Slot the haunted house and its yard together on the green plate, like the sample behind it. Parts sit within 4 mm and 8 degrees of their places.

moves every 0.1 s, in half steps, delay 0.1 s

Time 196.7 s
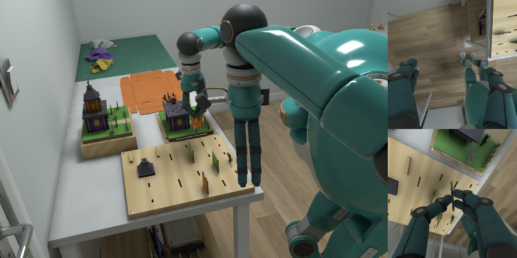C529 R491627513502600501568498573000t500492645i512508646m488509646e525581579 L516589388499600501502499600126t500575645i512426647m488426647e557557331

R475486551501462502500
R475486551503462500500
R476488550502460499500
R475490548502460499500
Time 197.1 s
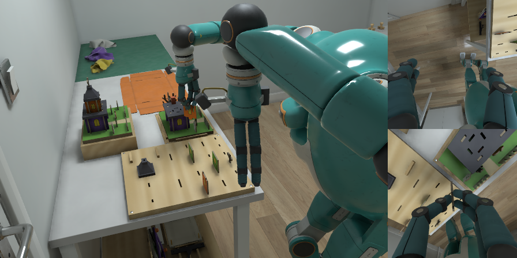C529 R486624524501600503545497589000t500492645i512508646m488509646e529578583 L516589388499600501502499600126t500575645i512426647m488426647e557557331

R475490548503462500500
R476492550503462500500
R476494550502462499500
R476494550500462500500e513490510
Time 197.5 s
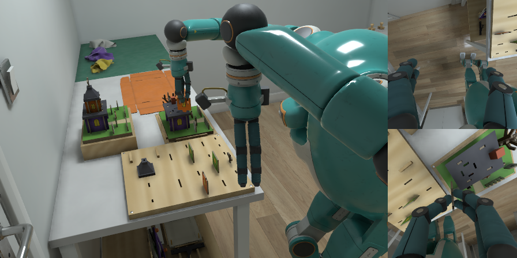C529 R481622534501600504521496598000t500492645i512508646m488509646e531577585 L516589388499600501502499600126t500575645i512426647m488426647e557557331

R476496547501462502500e513488510
R478498543501466502500
R482502538502470499500
R484504534502474499500
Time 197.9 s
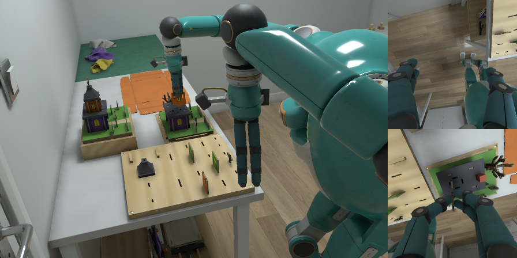C529 R476621544501600505494495600000t500492645i512508646m488509646e534576587 L516589388499600501502499600126t500575645i512426647m488426647e557558331

R489508527501480502500
R491510520501484502500
R494510512500490500500
R497510505500494500500
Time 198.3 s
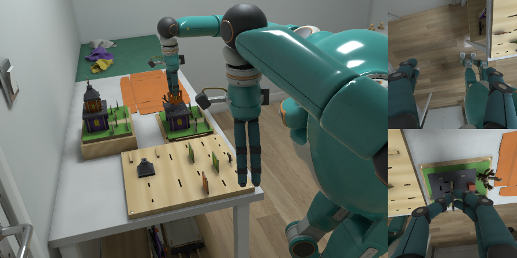C529 R473623550500600506477495597000t500492645i512508646m488509646e535576588 L516589388499600501502499600126t500575645i512426647m488426647e557558331

R500506503
hold
R500500500
hold
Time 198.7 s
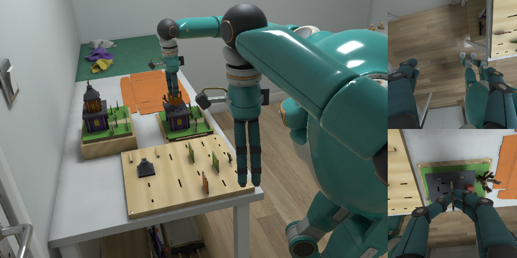C529 R473624551500600506476495597000t500492645i512508646m488509646e536576588 L516589388499600501502499600126t500575645i512426647m488426647e557558331

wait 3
R499502498499500498500
R497504500
R497508500497500500500
R498508501497500500500
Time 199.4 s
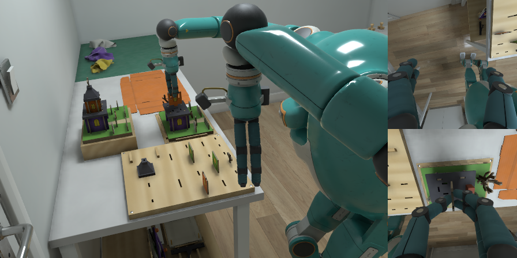C529 R472625551500600505476495597000t500492645i512508646m488509646e535577588 L516589388499600501502499600126t500575645i512426647m488426647e557558331

R500506500
R499504498499500498500
R499506498
R500506500
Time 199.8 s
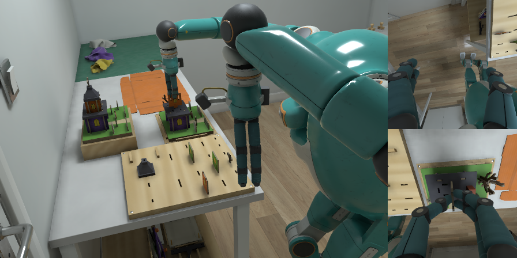C529 R472626551501600503476497597000t500492645i512508646m488509646e535577588 L516589388499600501502499600126t500575645i512426647m488426647e557558331

R501506502
R501506502
R500506500
R500506500
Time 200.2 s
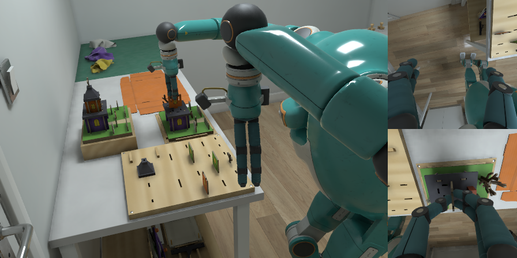C529 R472627551501600503476497597000t500492645i512508646m488509646e535578588 L516589388499600501502499600126t500575645i512426647m488426647e557558331

hold
hold
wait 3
R500502500
R500506500t500507497i500495498m500494498
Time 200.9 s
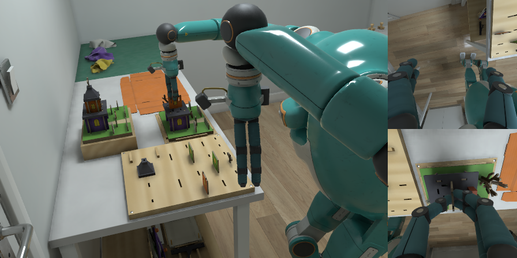C529 R472628551501600503476497597000t500492645i512508646m488509646e535578588 L516589388499600501502499600126t500575645i512426647m488426647e557558331

Rt500502499i500498499m500498499
Rt500499500i500501500m500501500
Rt500498500i500502500m500502500
Rt500497500i500503500m500503500
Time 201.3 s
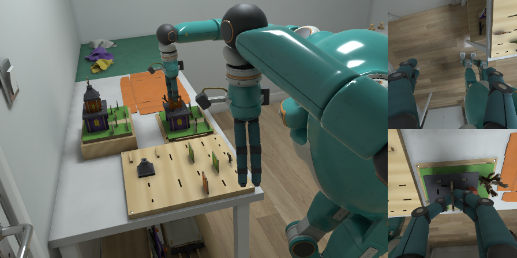C529 R472629551501600503476497597002t500490646i512510647m488510647e535579588 L516589388499600501502499600126t500575645i512426647m488426647e557558331

Rt500496500i500504500m500504500
Rt500494500i500504500m500505500
Rm500503500
hold
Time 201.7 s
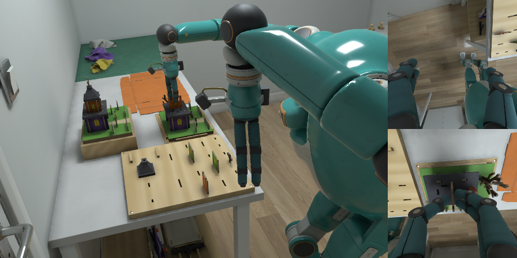C529 R472629551501600503476497597011t500486646i512513647m488514646e535579588 L516589388499600501502499600126t500575645i512426647m488426647e557558331

Rt500499500
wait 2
R500488500
R499474498
R501464492500504500500
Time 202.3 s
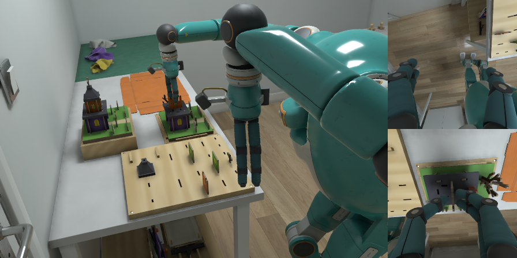C529 R472628551501600503476497597013t500484646i512514647m488515647e535578588 L516589388499600501502499600126t500575645i512426647m488426647e557558331

R506464482500508500500
R510468461500518500500
R514478440500526500500
R517486425500532500500
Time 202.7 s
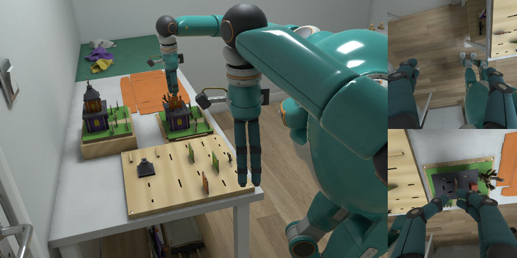C529 R473621546501600503483497598013t500484646i512514647m488515647e534576587 L516589388499600501502499600126t500575645i512426647m488426647e557558331

R520492420500536500500
R520498417497536500500e470496473
R520502417497536500500e472484471
R519504418500536500500e469490468
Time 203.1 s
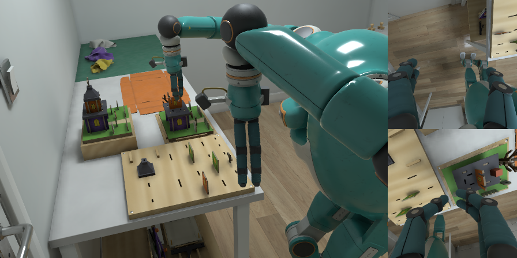C529 R477619530501600503508497600013t500484646i512514647m488515647e527576582 L516589388499600501502499600126t500575645i512426647m488426647e557558331

R520506417500538500500e467496462
R520508420500538500500e466506461
R519508418498536501500e465506456
R520514417497536500500
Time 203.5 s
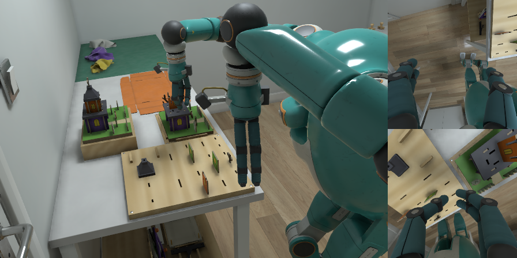C529 R482619512501600503534497594013t500484646i512514647m488515647e520574574 L516589388499600501502499600126t500575645i512426647m488426647e558557331

R520508417498538501500
R520512420500538500500
R520514417500536500500
R520516417498536501500
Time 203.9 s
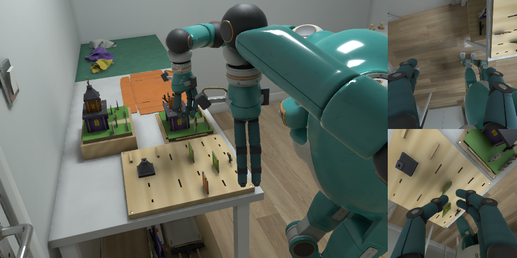C529 R486622494501600502558498581013t500484646i512514647m488515647e513576563 L516589388499600501502499600126t500575645i512426647m488426647e557557331

R519518418498536501500
R519520418497538500500
R520520420500538500500
R522522418500536500500
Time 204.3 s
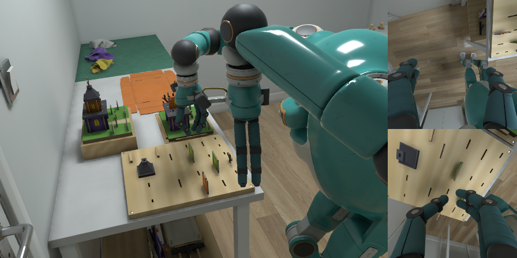C529 R490626477500600501578499563013t500484646i512514647m488515647e506579549 L516589388499600501502499600126t500575645i512426647m488426647e557557331

R520526420498536501500
R519530421498534501500
R516532428498532501500
R515534442498526501500
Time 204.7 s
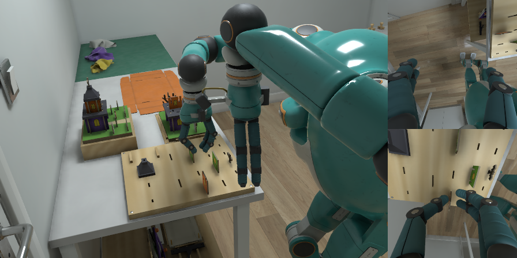C529 R495631459499600501592500540013t500484646i512514647m488515647e503581533 L516589388499600501502499600126t500575645i512426647m488426647e557557331

R511532456498520501500
R506526475500512500500
R504518489500506500500
R500512497
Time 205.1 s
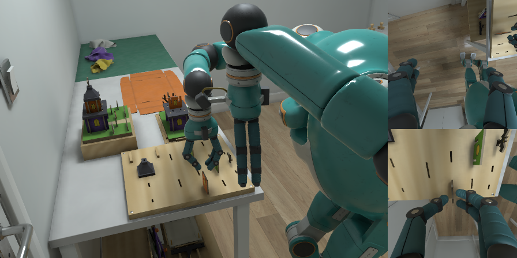C529 R497638449499600501597501525013t500484646i512514647m488515647e502585524 L516589388499600501502499600126t500575645i512426647m488426647e557557331

hold
hold
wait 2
R502508499
R500516497
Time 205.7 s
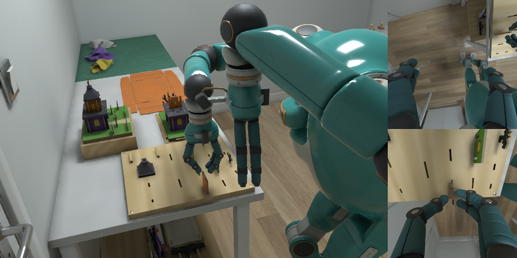C529 R497639449499600500597501525013t500484646i512514647m488515647e502586524 L516589388499600501502499600126t500575645i512426647m488426647e557557331

R499524498
R500528500
R500524500
R500514500
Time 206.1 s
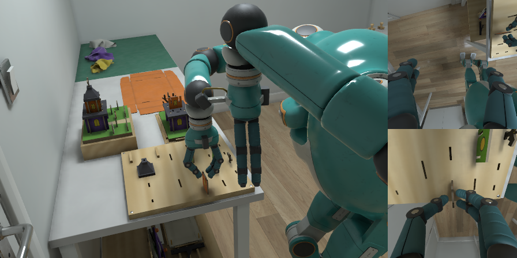C529 R497645449499600500597501525013t500484646i512514647m488515647e502589524 L516589388499600501502499600126t500575645i512426647m488426647e557557331

R500506500
hold
hold
Rt500506500i500495500m500495500
hold
